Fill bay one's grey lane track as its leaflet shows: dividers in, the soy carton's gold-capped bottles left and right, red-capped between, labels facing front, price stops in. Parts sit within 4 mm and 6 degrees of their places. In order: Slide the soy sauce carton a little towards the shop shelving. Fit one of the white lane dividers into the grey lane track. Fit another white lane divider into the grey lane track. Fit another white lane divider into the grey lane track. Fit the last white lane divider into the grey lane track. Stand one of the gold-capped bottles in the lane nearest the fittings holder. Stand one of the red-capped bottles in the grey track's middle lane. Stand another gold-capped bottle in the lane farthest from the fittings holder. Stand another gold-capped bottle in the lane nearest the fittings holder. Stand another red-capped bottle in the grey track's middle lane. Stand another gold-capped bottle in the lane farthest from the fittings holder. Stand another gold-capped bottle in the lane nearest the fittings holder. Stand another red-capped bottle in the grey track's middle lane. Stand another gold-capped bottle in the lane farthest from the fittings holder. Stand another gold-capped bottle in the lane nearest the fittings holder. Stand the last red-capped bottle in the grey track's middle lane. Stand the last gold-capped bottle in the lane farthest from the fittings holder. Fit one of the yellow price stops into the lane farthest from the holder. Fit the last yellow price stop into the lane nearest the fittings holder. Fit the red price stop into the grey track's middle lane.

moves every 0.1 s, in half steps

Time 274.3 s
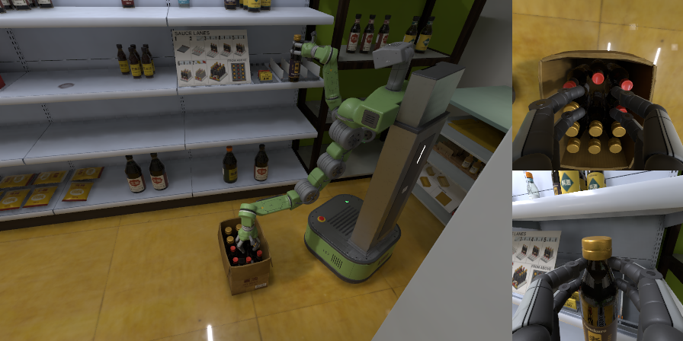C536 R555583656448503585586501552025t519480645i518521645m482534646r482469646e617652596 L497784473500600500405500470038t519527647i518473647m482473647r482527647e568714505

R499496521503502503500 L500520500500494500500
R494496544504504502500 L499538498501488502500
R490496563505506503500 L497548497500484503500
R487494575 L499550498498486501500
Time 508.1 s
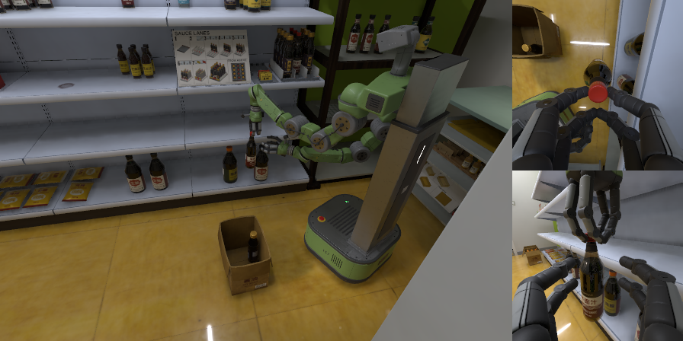C536 R518711610411500545545500589064t518460647i518540647m482540647r482461646e652704583 L502699618500600499474501597021t519518647i518482646m482495646r482504646e555659567

R498504501t500494500i500506500m500505500r500494500
R493514501t500492500i500508500m500508500r500491500
R483532504m500507500
R473544505r500496500
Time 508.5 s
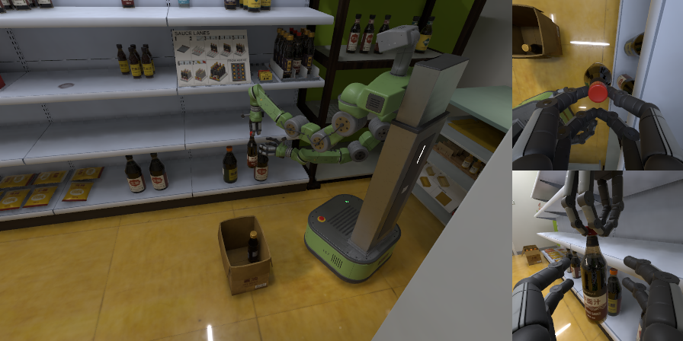C536 R515717611411500545545500589078t518453647i518547647m482547647r482453646e649704583 L502699618500600499474501597021t519518647i518482646m482495646r482504646e555659567

R467554507
R465554508
R465544511
R462530513
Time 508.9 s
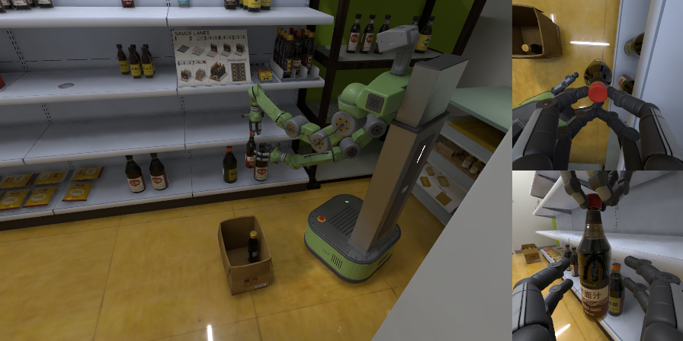C536 R507727613411500545545500589079t518453647i518548647m482548647r482452646e637699584 L502699618500600499474501597021t519518647i518482646m482495646r482504646e555659567

R459516516
R460504518
R467500517e418426511
R479496512e424422511
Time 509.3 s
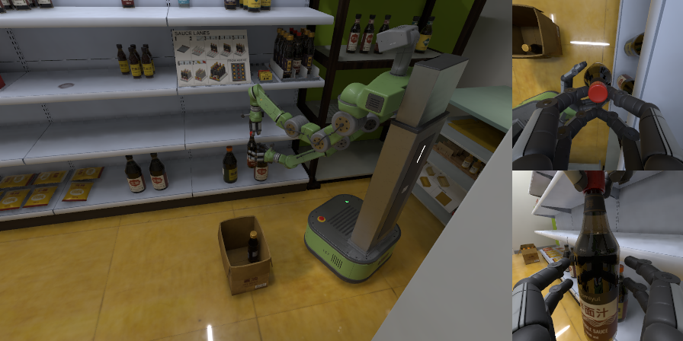C536 R499729616411499545545500589079t518453647i518548647m482548647r482452646e621686585 L502699618500600499474501597021t519518647i518482646m482495646r482504646e555659567

Re453446505
hold
hold
hold
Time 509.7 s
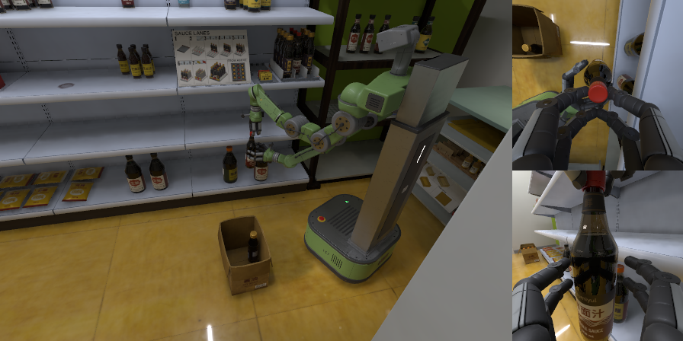C536 R499729617411500545545500589079t518453647i518548647m482548647r482452646e615680586 L502699618500600499474501597021t519518647i518482646m482495646r482504646e555659567

hold
hold
Rt500506500i500495500m500495500r500506500
Rt500512500i500490500m500489500r500512500
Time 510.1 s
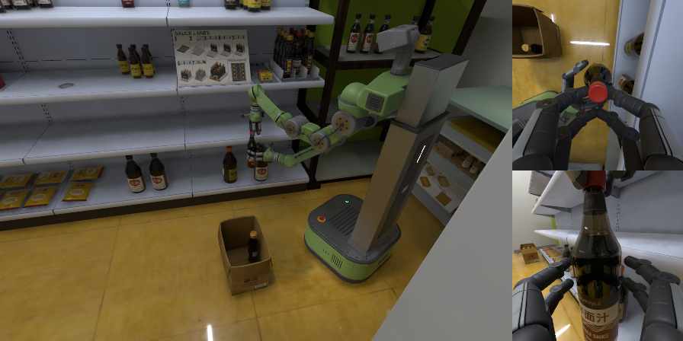C536 R498729617411500545545500589074t518456647i518545647m482546647r482455646e615680586 L502699618500600499474501597021t519518647i518482646m482495646r482504646e555659567

Rt500512500i500489500m500488500r500512500
Rt500510500i500488500m500488500r500511500
Rt500509498i500487498m500486498r500513498
Rt500524493i500466490m500466490r500533490
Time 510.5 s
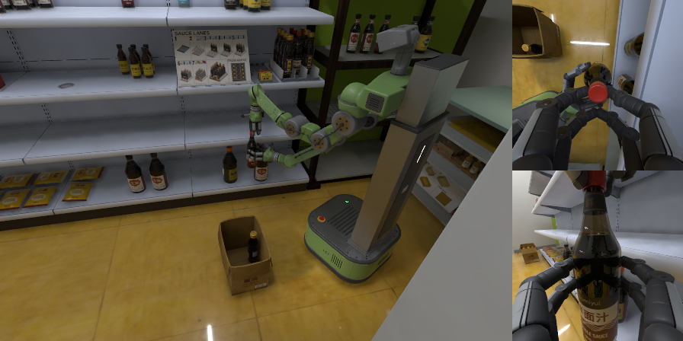C536 R498729617411500545545500589060t518463647i518538647m482539647r482463646e615680586 L502699618500600499474501597020t519518647i518482646m482495646r482504646e555659567

Rt500537486i500450478m500449478r500550478
R504494499500498500500t500537486i500449477m500448477r500550478 Li501533482
hold
Re497496503
